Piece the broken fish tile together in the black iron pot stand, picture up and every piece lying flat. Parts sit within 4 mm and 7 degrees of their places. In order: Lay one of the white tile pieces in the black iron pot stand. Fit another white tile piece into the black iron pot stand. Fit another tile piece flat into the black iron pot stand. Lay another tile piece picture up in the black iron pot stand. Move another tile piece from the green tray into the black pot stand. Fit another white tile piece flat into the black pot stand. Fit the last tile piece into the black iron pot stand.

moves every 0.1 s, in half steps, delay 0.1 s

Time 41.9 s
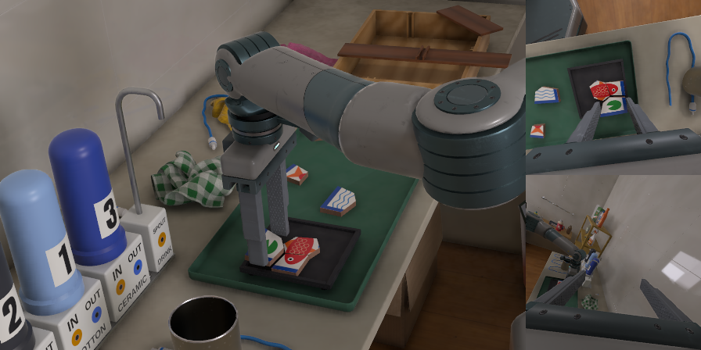C532 R524565579422521441438460568128e574623662 L484678488500600500458500409060e537604421

hold
hold
L500502500500502500500
L500506500500504500500
L500510500
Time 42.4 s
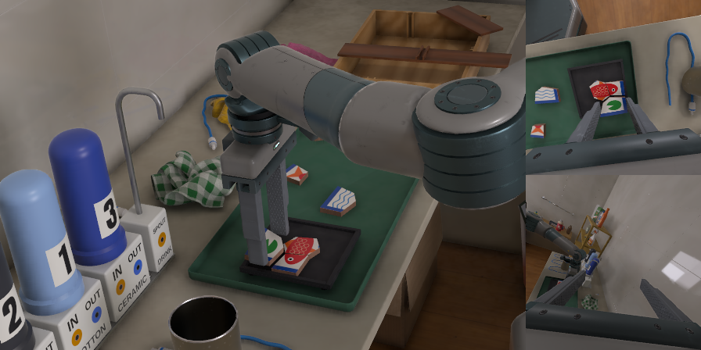C532 R524565579422521441438460568128e574623662 L484678488500600500457500409060e537604421

L502510500
hold
L502504500
hold
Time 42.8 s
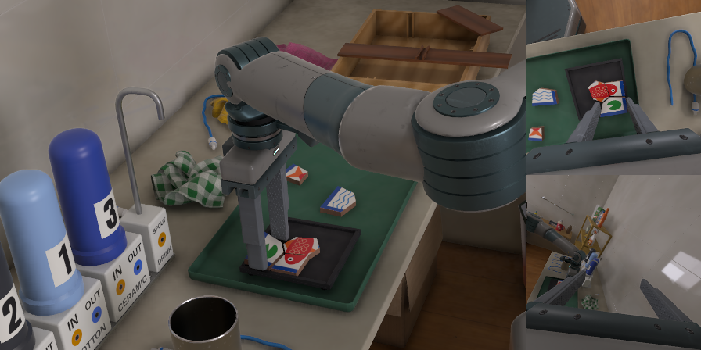C532 R524565579422521441438460568128e574623662 L484680488500600500456500410060e537605421

hold
L502498500
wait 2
L502498500500500500510
L502498500500500500507
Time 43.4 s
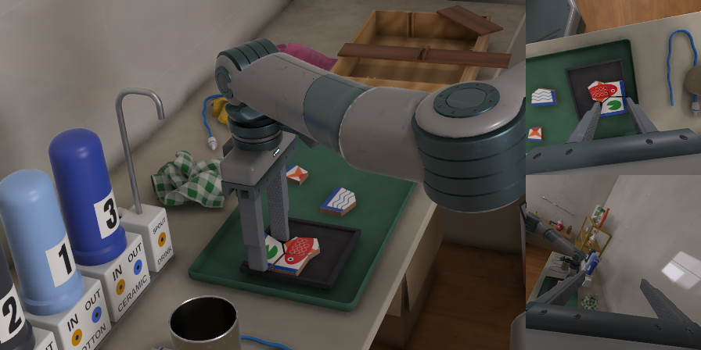C532 R524565579422521441438460568128e574623662 L484680487500600500456500410060e537605421

hold
hold
L502496500
L502492500
L502490500
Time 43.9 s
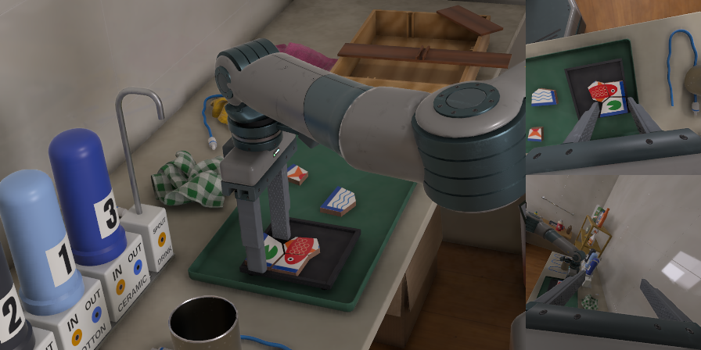C532 R524565579422521441438460568128e574623662 L484680487500600500456500410067e537605421

hold
hold
hold
L500494500500500500460
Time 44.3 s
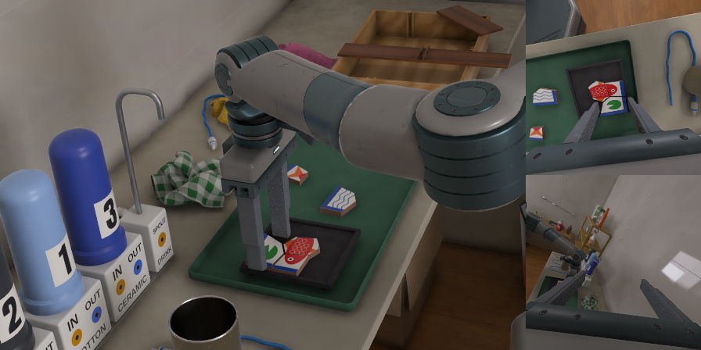C532 R524565579422521441438460568128e574623662 L484679487500600500456500410067e537604421

L498490500500500500460
L496490500500500500460
L494494500500500502473
L494500500
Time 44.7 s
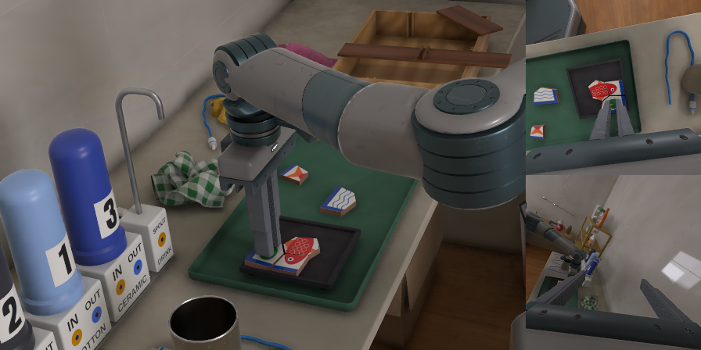C532 R524565579422521441438460568128e574623662 L483678487500600500456500410000e537604422

L496504500
L500506500
L502506500
L504504500
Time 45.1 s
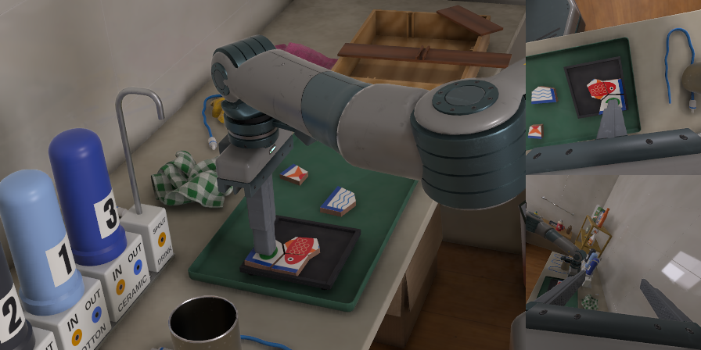C532 R524565579422521441438460568128e574623662 L482679487499600500456499410000e537604422

L504504500
L506504500
L506506498
L506504498e498496502
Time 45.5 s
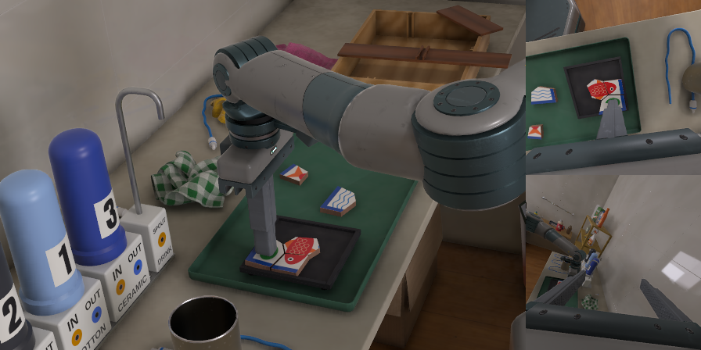C532 R524565579422521441439460568128e574623662 L483680487499600500456499410000e537604422

L502496498
L502488500
L502482500
hold
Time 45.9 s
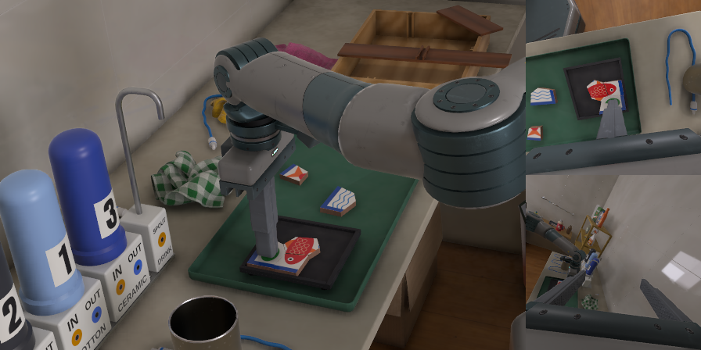C532 R524565579422521441438460568128e574623662 L483679487499600500456499410000e537604421

L502490500
hold
hold
hold
L508480520500490500540
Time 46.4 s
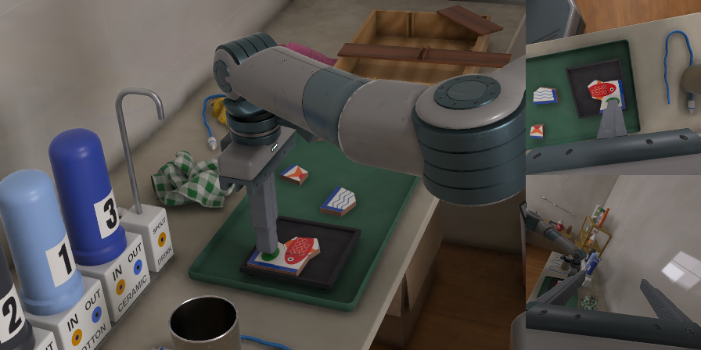C532 R524565579422521441438460568128e574623662 L483678487499600500456500410000e537603421

L514464542500476500540
L525460580500456500540
L535470608500436500537
L544484636500420500500
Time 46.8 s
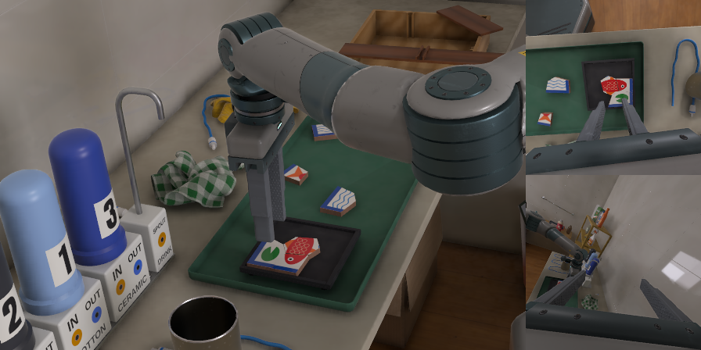C532 R524565579422521441439460568128e574623662 L485673495499600500471500404054e535602424

L550490651500410500500
L552496661500404500500
L554496665502402500500
L554498667502400500500
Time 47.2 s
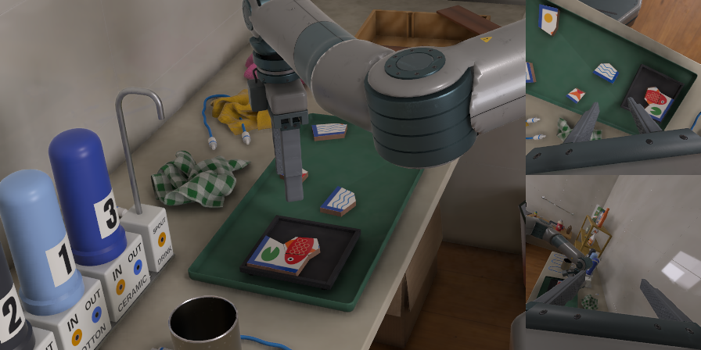C532 R524565580422521441439460568128e574623662 L493672520499600499522499402067e528603440

L554498665502400500500
L554502665502400500500
L554506663502402500500
L550516651502408500500
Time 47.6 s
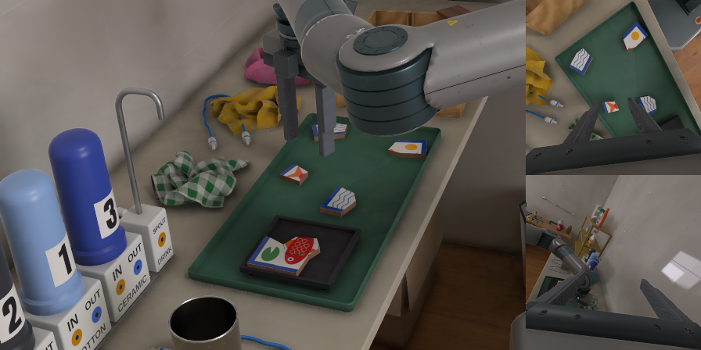C532 R524565580422521441439460568128e574623662 L502672548500600499572500430067e523607463

L543524634500418500500
L533528602500436502500
L525528572502454502500
L514522540502474502500
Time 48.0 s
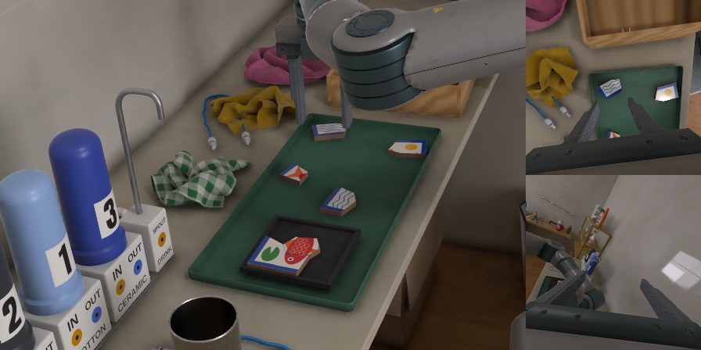C532 R524565580422521441439460568128e574623662 L509676570500600499595499468067e523611485

L508516518
L502508504
L502504500
hold
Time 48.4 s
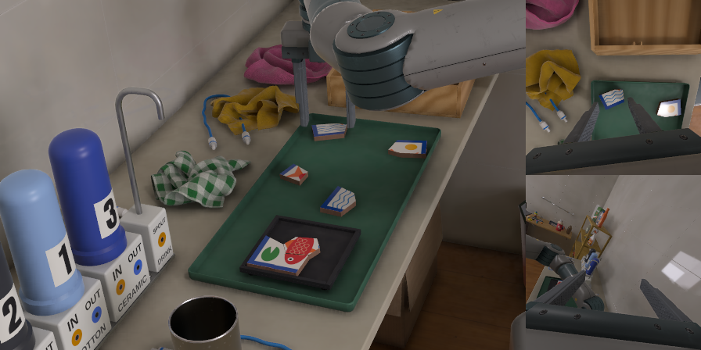C532 R524565580422521441438460568128e574623662 L510679574500600499597500476067e524613490

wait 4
L500498496
hold
hold
L502498496
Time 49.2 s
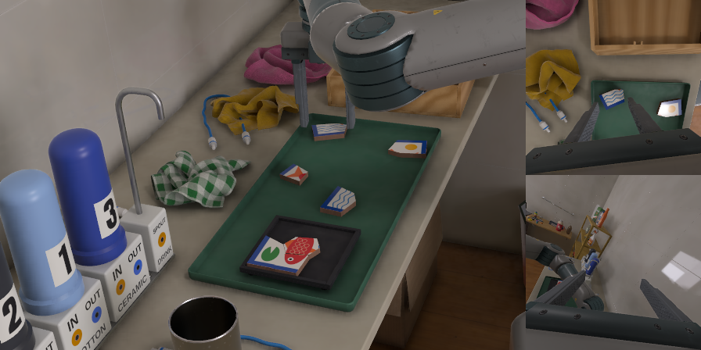C532 R524565580422521441438460568128e574623662 L510680573500600500597500476067e524613490

hold
hold
hold
L502506500
L502512500
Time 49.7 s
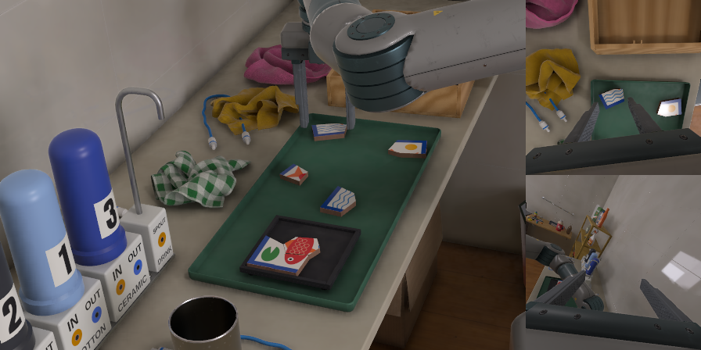C532 R524565580422521441438460568128e574623662 L510680573500600500597500476067e524613489

L502518498
L500518498
L500516498
L500510498
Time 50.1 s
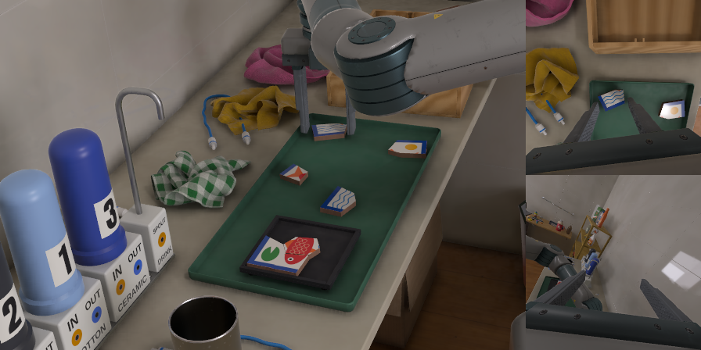C532 R524565580422521441438460568128e574623662 L510683573500600500597500476067e525615489

hold
L502500498
hold
hold
L502498498500498500484
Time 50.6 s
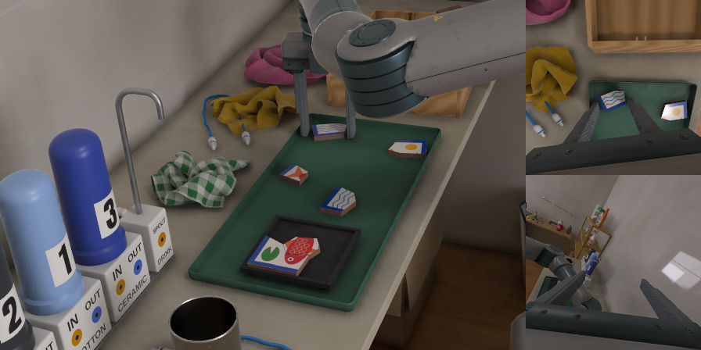C532 R524565580422520441438460568128e574623662 L510684573500600500597500476067e525616490

hold
hold
hold
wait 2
L500484498
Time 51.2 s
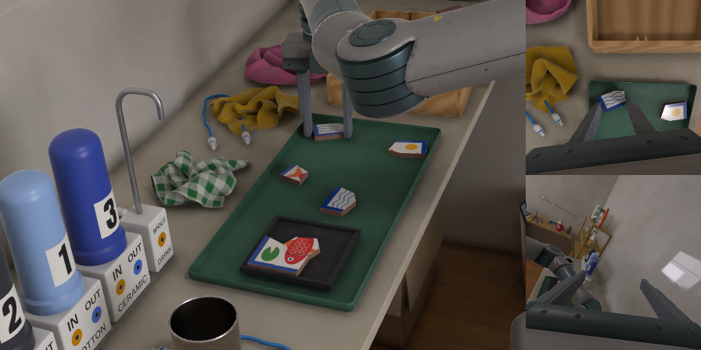C532 R524565580422521441438460568128e574623662 L510684573500600499597500477056e525616490

L500470496
L500454480502494500500
L500448458500488500500
L495452426500476498500
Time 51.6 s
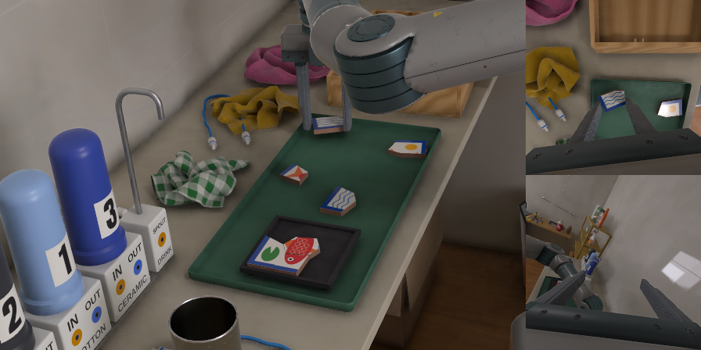C532 R524565580422520441438460568128e574623662 L510679572500600500598500478056e524614489

L493462396500466498500
L491476370500458498500
L490486352500452500500
L490492344500448500500
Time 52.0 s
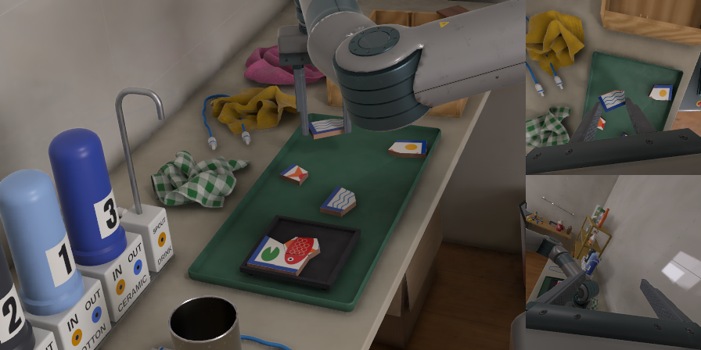C532 R524565580422520441438460568128e574623662 L508674555500600500600500498056e523611474

L490496340498446500500
L490498340498446498500
L490500340498448498500
L490498340498448498500
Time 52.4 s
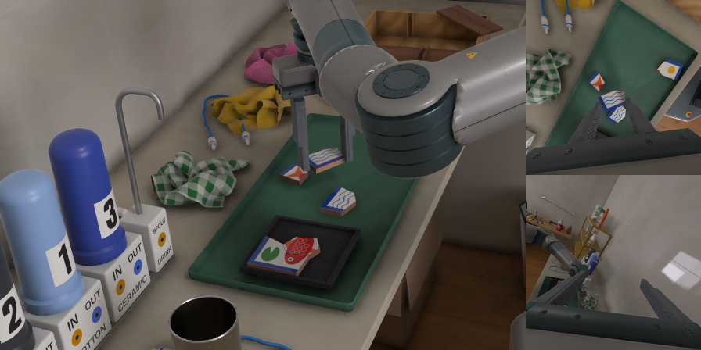C532 R524565580422521441438460568128e574623662 L506673528500600500596500528056e527612449

L490498340498448500500
L490498342498448500500
L490498344500448500500
L490498354500450500500
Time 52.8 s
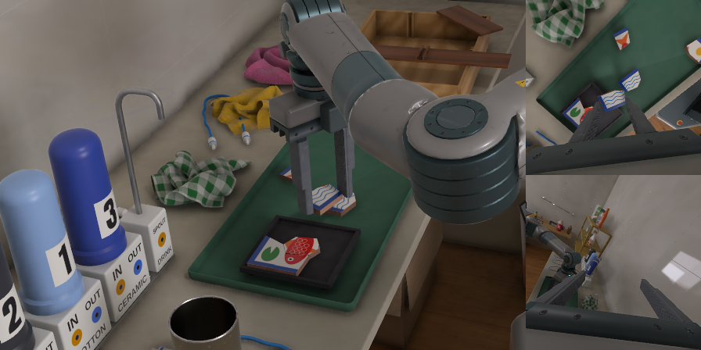C532 R524565580422521441438460568128e574623662 L504673502500600500583500556056e536611426

L491498370500456500500
L495506400498466500500
L495514430498476500500
L500518462
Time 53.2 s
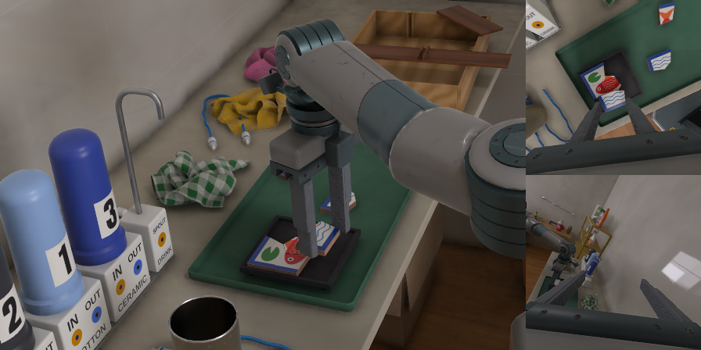C532 R524565579422521441438460568128e574624662 L503674481501600500567500574056e546610410

L500518482
L502514496
L502510500
L502506502
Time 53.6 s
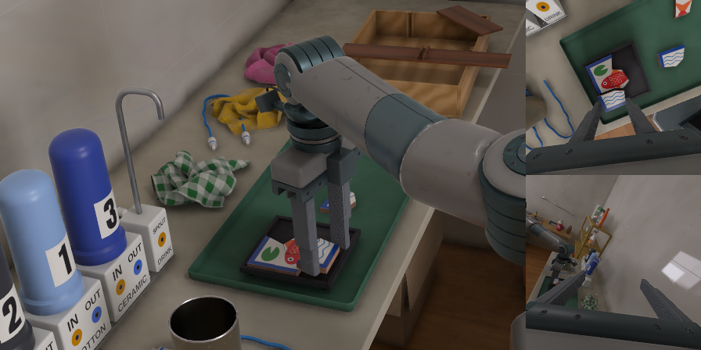C532 R524565579422521441438460568128e574624662 L502677477501600500564500577056e549610407

hold
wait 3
L500498500
L500500500
L502506502
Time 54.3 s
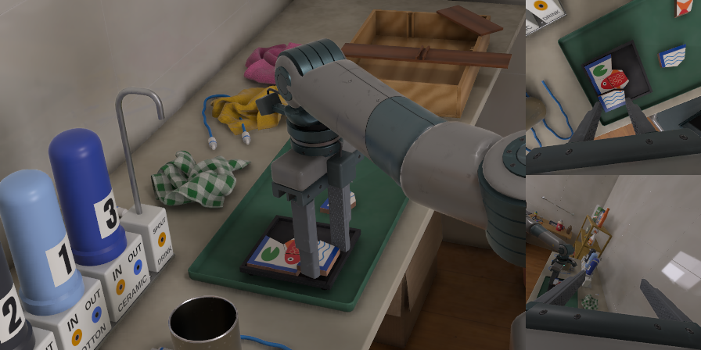C532 R524565579422521441438460568128e574623662 L502678478501600500564500577056e549611407

L502510502
L502512502
L502512500
L502510500
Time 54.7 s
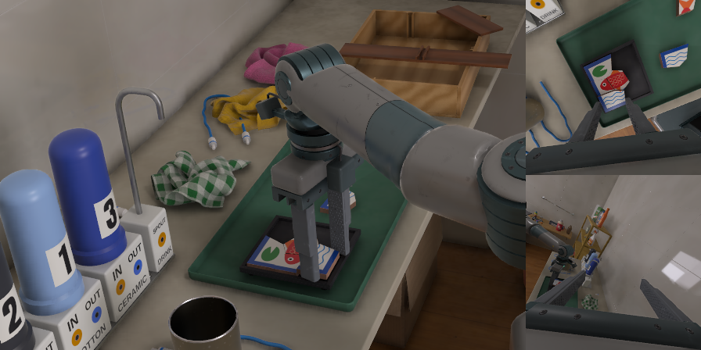C532 R524565579422521441438460568128e574623662 L502680478501600500564500577056e549612407

hold
L502502498
hold
hold
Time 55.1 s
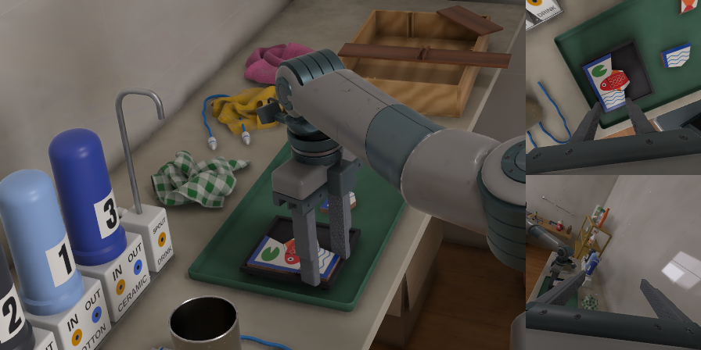C532 R524565579422521441438460568128e574623662 L502681478501600500564500577056e549612407

hold
L502498500500498500510
L502498500500498500507
L502498500
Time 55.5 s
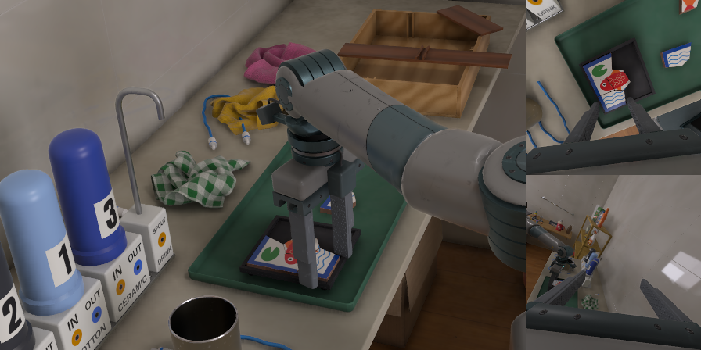C532 R524565579422521441438460568128e574623662 L502681477501600500564500577066e549612407

hold
L502494500
L502486500e496486500
L502482500e496486500
hold
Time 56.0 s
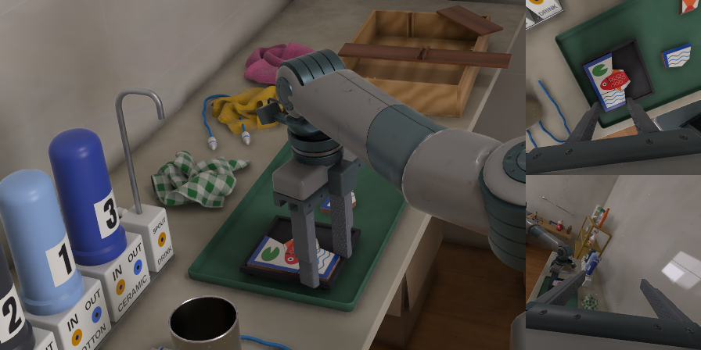C532 R524565579422521441438460568128e574623662 L502681477501600500564500577063e550612407

hold
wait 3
L500498502
L500498504
hold
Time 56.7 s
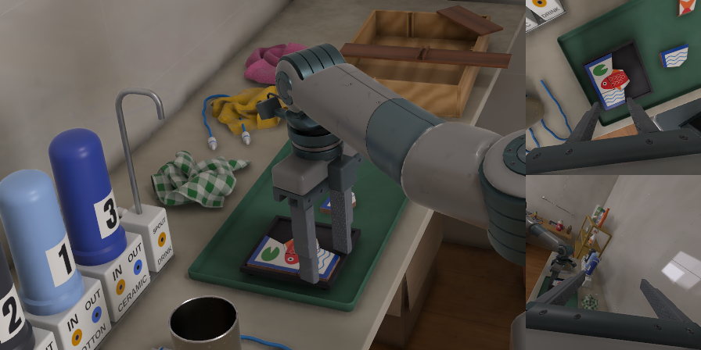C532 R524565579422521441438460568128e574623662 L502679477501600500564500577063e549610407

hold
hold
L510480518500498502490
L520464538500494504500
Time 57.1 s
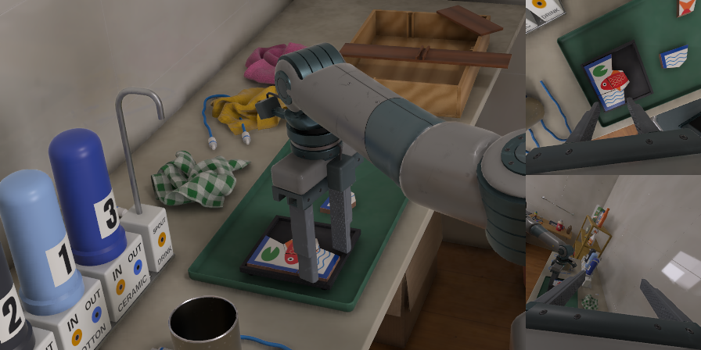C532 R524565579422521441438460568128e574623662 L502679478501600500564500577063e549611407

L535460572502488508500
L549470597502484512500
L559484623504480514500
L568492641504478514500
